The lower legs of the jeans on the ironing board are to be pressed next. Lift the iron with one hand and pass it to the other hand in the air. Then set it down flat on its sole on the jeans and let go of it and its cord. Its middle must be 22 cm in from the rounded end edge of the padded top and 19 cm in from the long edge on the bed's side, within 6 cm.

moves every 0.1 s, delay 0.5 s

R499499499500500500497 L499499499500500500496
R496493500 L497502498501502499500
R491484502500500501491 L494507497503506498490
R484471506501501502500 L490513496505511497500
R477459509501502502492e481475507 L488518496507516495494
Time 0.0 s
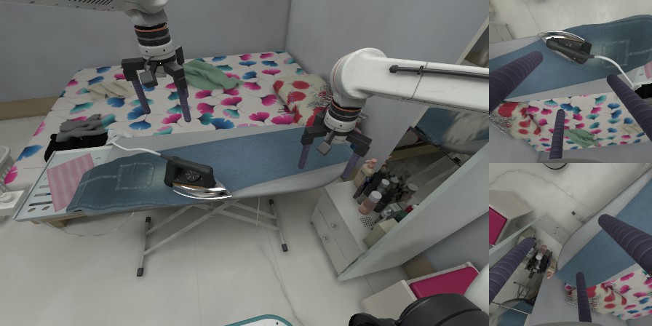C547 R554610357500600500403500477116e632539297 L453579376500600500403500477116e440498280

R472451511501502503500e477472508 L487520496509521494500
R469448512501502504493e475471507 L487520496511523493494
R470446512501502505500e474472506 L489519496511524492500
R470447512501502505493e474475506 L490518496511524493494
R470447512502503505500e473476506 L491519496511523493500
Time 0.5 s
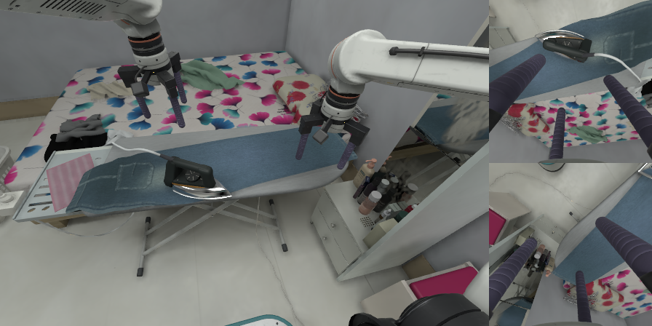C547 R550603359498600500403498478107e628534298 L451583376503600504401503486106e435496278

R470447512502503505493e471477505 L493520496510524493493
R469447512502502505500e469479505 L493520496510524493500
R469447513502502505493e467480506 L493521496511524492494
R469447512501503505500e465481506 L495522497510523492500
R470447512501503505494e463483507 L497524497510521493496
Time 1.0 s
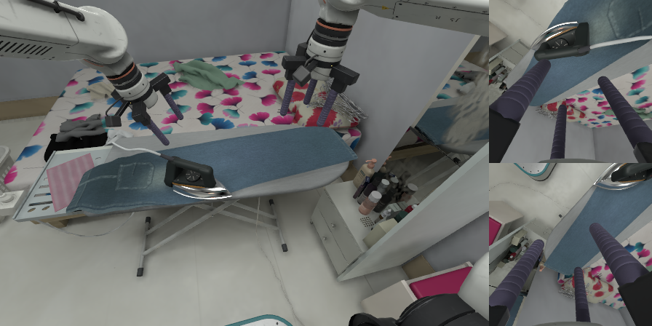C547 R533572367490599502402490482085e615518301 L445595374522596519408514536088e413498272

R472449512502502504500e461485507 L500522498508518495500
R473451512502502504497e458487507 L502517498506513496496
R478459510501502503500e462491507 L504513500504507497500
R485470506501501502500 L505512501501503499500
R493483504 L505508501
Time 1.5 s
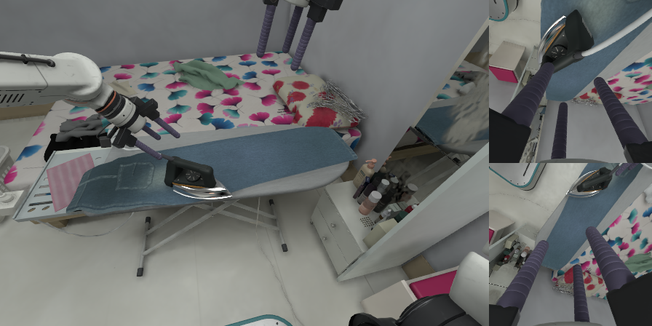C547 R516542374481598506403482487066e598506303 L442608373545587522436514575071e387514272

R499494502
L501499499
hold
hold
hold
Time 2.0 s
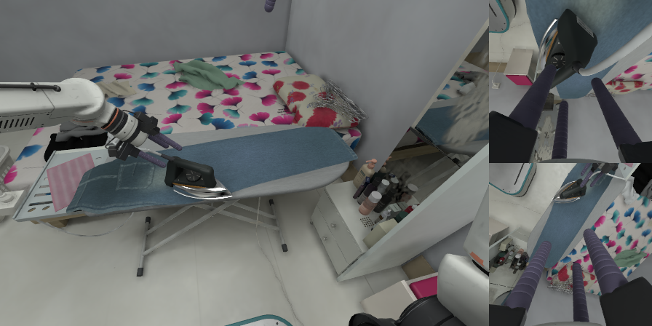C547 R504520379476597508403477489062e579499305 L443617373553583519451511586067e378526275

hold
R502499498 L501498498
hold
hold
hold
L501501500
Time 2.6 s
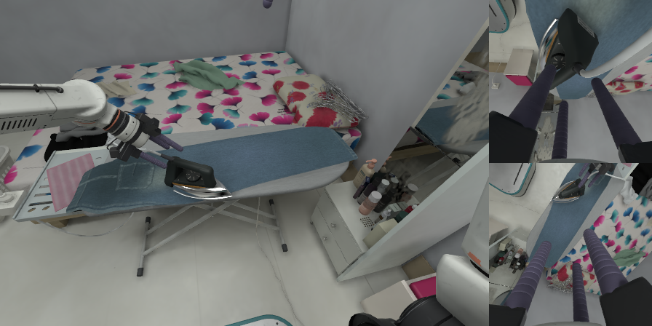C547 R504520380476597508403477489062e577499305 L443618373553583519450511586067e378526275

L506508501
L512516503501499500500
R501499499 L516522505
L517525505
L515522505
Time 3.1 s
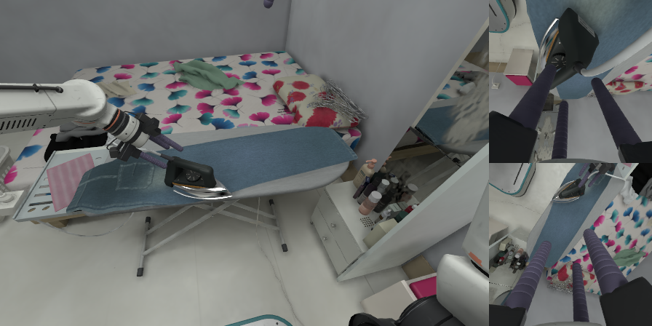C547 R504520380476597508403477489062e577499305 L444617373552583519450511586067e378526275

L511516503
L506507501
hold
hold
L500499499500500500460
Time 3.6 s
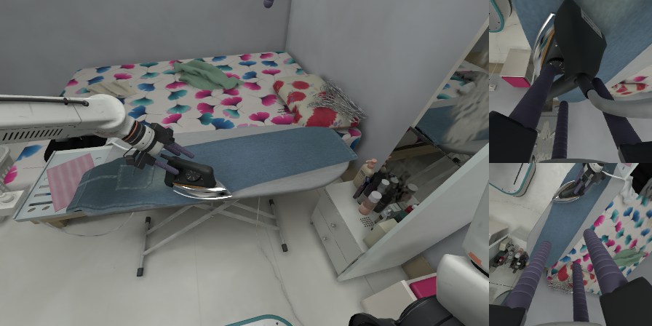C547 R504520380476597508403477489062e577499305 L450627375552583520450511586067e381529281

L500499499500500500460
L500499499500500500460
L500499499500500500460
L500499499500500500460
L501499499500500500490
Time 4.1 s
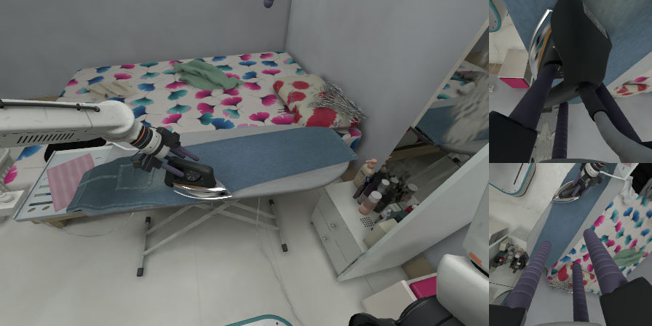C547 R504520379476597508403477489062e577499305 L453631376552583520450511586067e383531285

L501499499500500500490
L500499499500500500490
hold
hold
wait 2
L498488501
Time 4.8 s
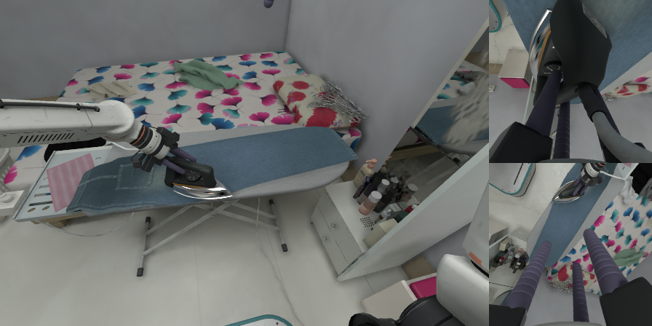C547 R504520380476597508403477489062e577499305 L453632376552583520450511586045e383531285

L494477504
L487465512500499499500
L481455517500500498500
L480453521500500497500
L483456523500500495500
L490456523499500495500
L497454522499500495500
L508451519500500495500
